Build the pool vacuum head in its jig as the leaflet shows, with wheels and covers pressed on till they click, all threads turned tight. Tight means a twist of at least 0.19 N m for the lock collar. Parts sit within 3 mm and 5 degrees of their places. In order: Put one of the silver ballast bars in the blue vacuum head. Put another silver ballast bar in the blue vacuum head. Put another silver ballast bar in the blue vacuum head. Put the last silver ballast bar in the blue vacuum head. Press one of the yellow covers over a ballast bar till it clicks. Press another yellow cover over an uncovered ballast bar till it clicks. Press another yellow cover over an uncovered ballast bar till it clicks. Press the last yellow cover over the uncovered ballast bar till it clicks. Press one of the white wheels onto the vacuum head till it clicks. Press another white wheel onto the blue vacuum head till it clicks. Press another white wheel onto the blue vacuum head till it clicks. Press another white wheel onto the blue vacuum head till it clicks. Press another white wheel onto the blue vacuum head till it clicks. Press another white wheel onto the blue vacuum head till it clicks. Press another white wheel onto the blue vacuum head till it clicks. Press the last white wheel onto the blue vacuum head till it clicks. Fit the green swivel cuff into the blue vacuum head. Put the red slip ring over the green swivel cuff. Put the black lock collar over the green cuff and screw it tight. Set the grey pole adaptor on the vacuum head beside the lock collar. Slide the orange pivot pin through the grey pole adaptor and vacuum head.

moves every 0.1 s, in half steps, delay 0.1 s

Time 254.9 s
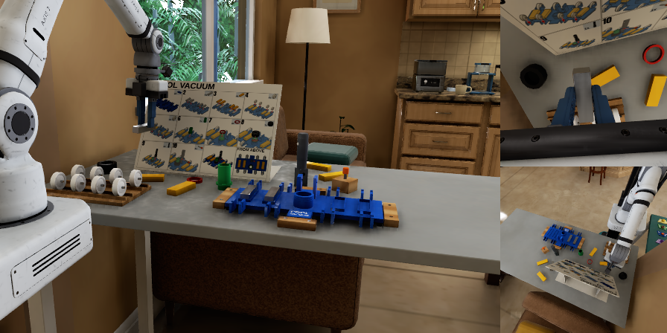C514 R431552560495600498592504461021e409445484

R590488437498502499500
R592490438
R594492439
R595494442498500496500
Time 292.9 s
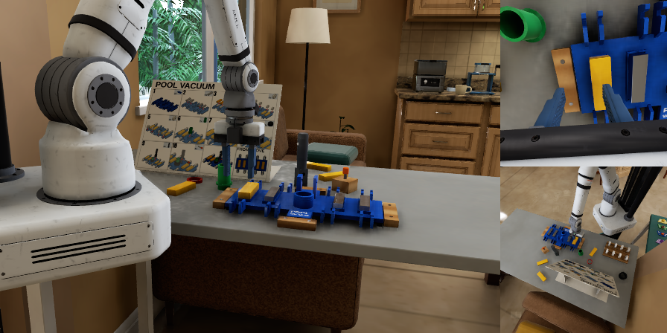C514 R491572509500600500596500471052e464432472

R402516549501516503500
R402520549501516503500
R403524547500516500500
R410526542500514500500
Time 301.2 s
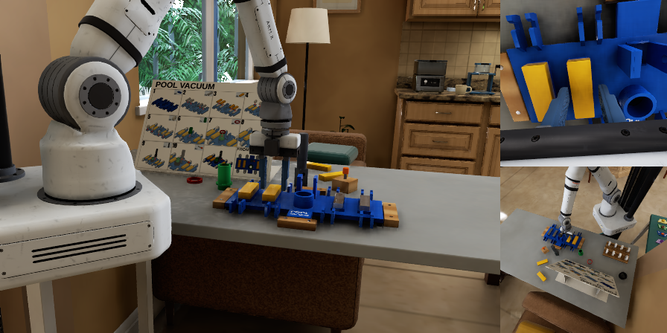C514 R515574502500600500596500474042e478436467

R584448524500526500500
R598474530500528500500
R603494542499528502500
R600500552500526500500
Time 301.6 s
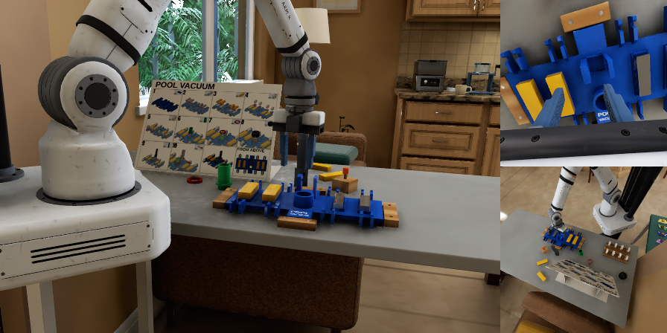C514 R533565507500600500590500456052e484440468

R592500564500526500500
R585498573501526498500
R571500584501528498500
R558502595501528498500
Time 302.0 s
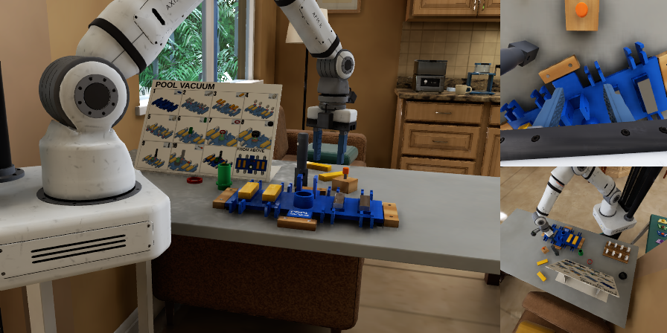C514 R551565519499600500581501441052e492449474

R544502603501526498500
R535506606501526498500
R520520607500526500500
R509536603500526500500
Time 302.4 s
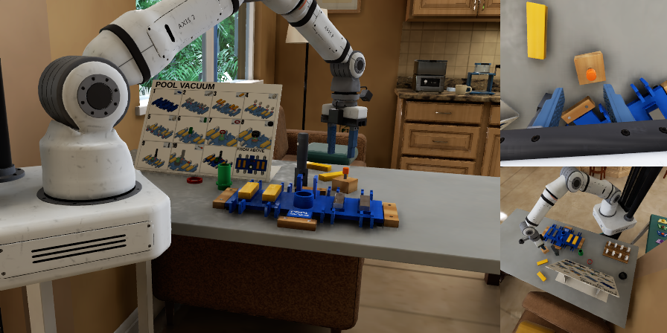C514 R562566543500600500565500424052e499470489

R500552598501526498500
R498556587501524498500
R496550558503516499500
R497536528503508499500
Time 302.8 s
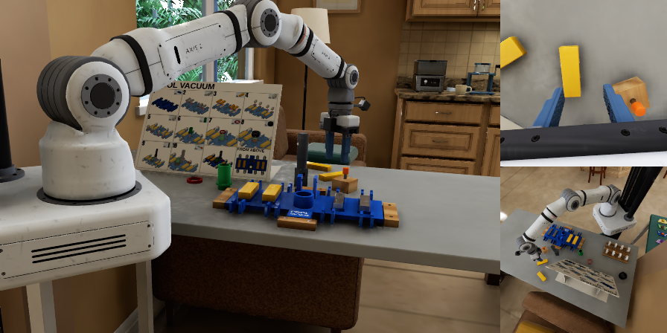C514 R561576563499600499551499414052e500492499

R500516507
hold
hold
R500498500
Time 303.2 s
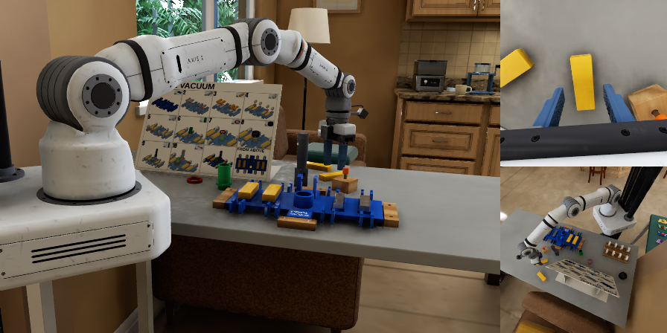C514 R561580564500600500549500413052e500494500

hold
hold
R500510500
R500522500500500500489
R500532500
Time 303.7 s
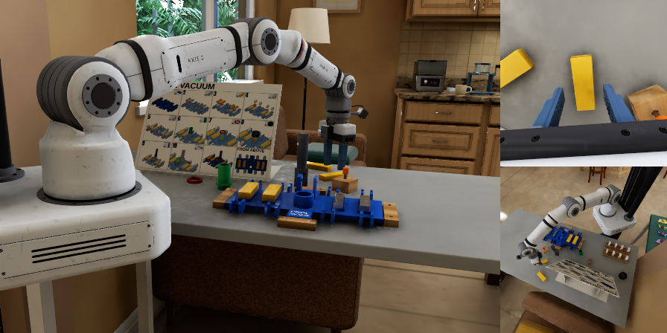C514 R561581564500600500549500413052e501495500

R500532500
R498526499
R498516499
R500506500
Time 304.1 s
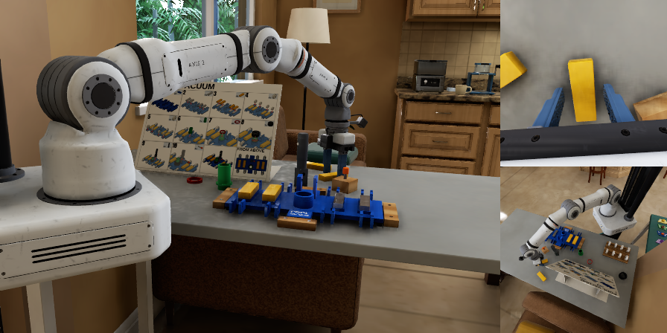C514 R561587564500600500549500413052e501498500

hold
hold
R500500500500500500477
hold
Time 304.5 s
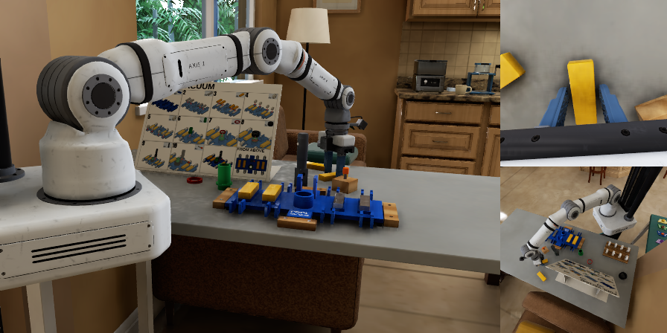C514 R561588565500600500549500413036e501499500

hold
hold
hold
hold
R499486497
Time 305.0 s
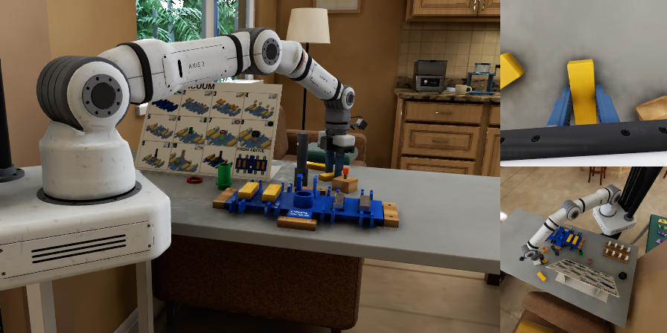C514 R561588565500600500549500413029e501499500

R498470492500496500500
R496444472500488500500
R492426447500478500500
R490420427500472500500
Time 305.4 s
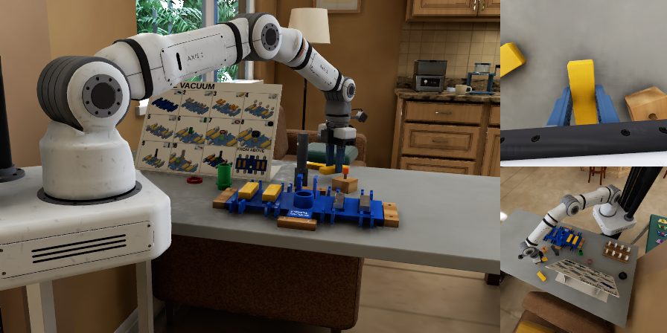C514 R561578559500600500556500417029e500485496

R488430414499468502500
R486446406497468501500
R485462399497466501500
R484482393500466500500
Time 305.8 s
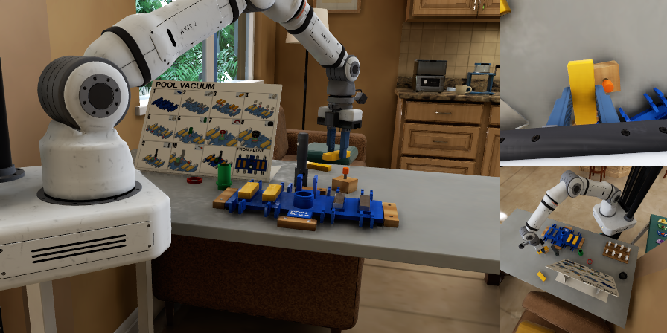C514 R558566539500600500574500433029e497463485

R485502391500468500500
R484514389497468501500
R485518391497468501500
R484520393500468500500
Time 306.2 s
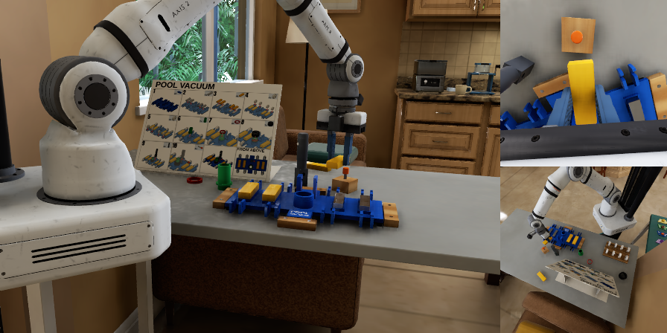C514 R555568516500600500588500453029e495452473

R484524393500468500500
R486528401498470499500
R488532414497474501500
R492530447499484502500
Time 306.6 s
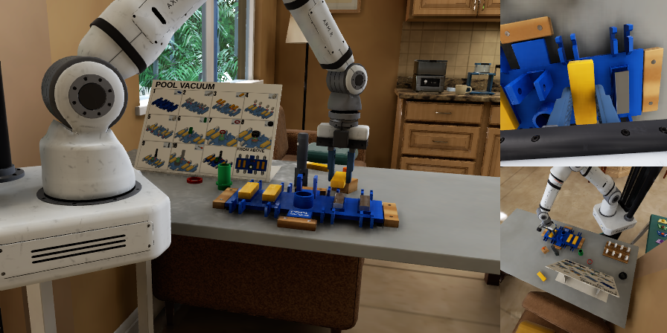C514 R552573497500600500596500471029e496447465

R497526477
R499514495
hold
R500498500
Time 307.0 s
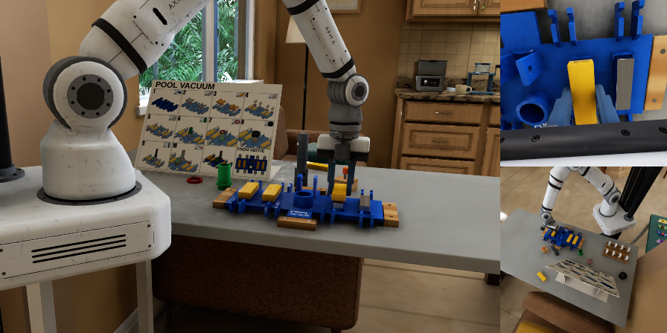C514 R552577492499600500597501476029e498448463

hold
hold
R500504500
R500508500
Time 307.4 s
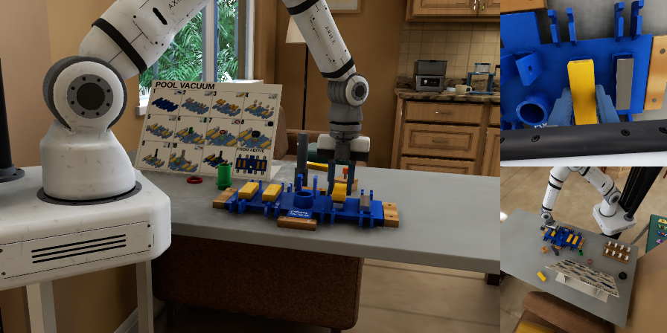C514 R552577492499600500597501476029e498448463

R500510500
R500510500
R498510499
R500510500
